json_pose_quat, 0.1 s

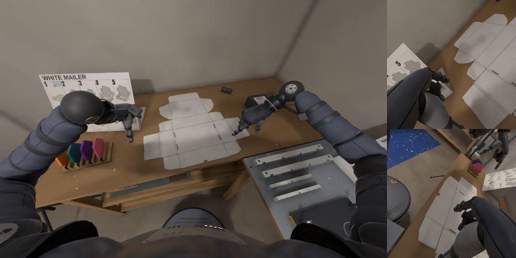R 474 -231 122, -4 9 -99, -25 96 10, 72, tips 15 -12 123, 15 105 124, 6 44 75, -10 40 66, -21 39 60. L 440 229 196, 0 0 -100, -100 0 0, 72, tips 15 12 123, 15 -105 124, 6 -43 74, -10 -40 66, -22 -39 60. Base. Head 1 52. Camera 125 0 586, 62 1 -79, 1 -100 0
{"right": {"position": [0.474, -0.231, 0.122], "rotation": [0.012, 0.126, -0.991, -0.049], "gripper": 0.072, "thumb": [0.015, -0.012, 0.123], "index": [0.015, 0.105, 0.124], "middle": [0.006, 0.044, 0.075], "ring": [-0.010, 0.040, 0.066], "little": [-0.021, 0.039, 0.060]}, "left": {"position": [0.440, 0.229, 0.196], "rotation": [0.000, 0.707, -0.707, 0.000], "gripper": 0.072, "thumb": [0.015, 0.012, 0.123], "index": [0.015, -0.105, 0.124], "middle": [0.006, -0.043, 0.074], "ring": [-0.010, -0.040, 0.066], "little": [-0.022, -0.039, 0.060]}, "base": [0.000, 0.000, 0.000], "head": [0.010, 0.906]}

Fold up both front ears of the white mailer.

{"right": {"position": [0.472, -0.231, 0.122], "rotation": [0.007, 0.135, -0.989, -0.062], "index": [0.015, 0.106, 0.124], "ring": [-0.010, 0.040, 0.067], "little": [-0.021, 0.038, 0.060]}, "left": {"position": [0.440, 0.230, 0.196], "index": [0.015, -0.106, 0.124], "middle": [0.006, -0.044, 0.074], "ring": [-0.010, -0.040, 0.067], "little": [-0.021, -0.039, 0.060]}, "base": [0.000, 0.000, 0.001]}
